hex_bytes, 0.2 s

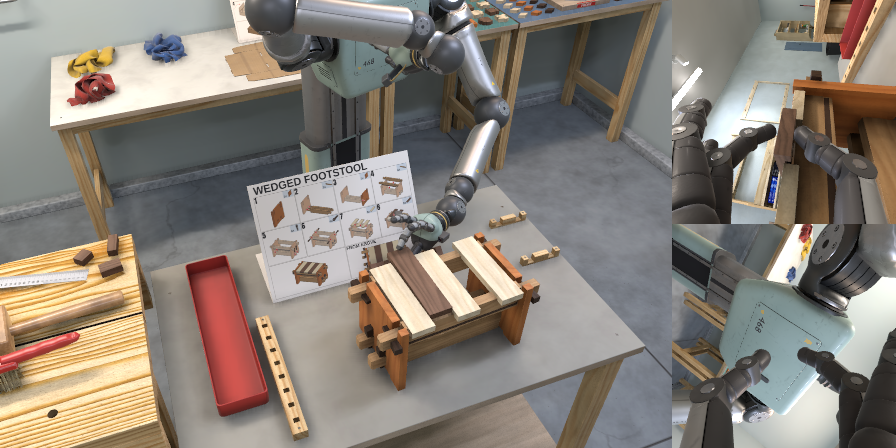R 94 624 1336, -46 35 82, -61 -79 -1, 27, tips 0 -23 145, 23 101 131, 0 21 146, -23 102 129. L 119 961 1024, -61 -15 -78, -7 99 -14, 17, tips 0 19 143, 23 -78 145, 0 -15 146, -23 -77 145. Base. Camera 1995, -2 65 76, 100 3 0

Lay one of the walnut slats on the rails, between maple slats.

7FC7FF801800800800C928008008008008008008008008008008008007FF771813800800800DE2800800800800800800800800800800800800800800800
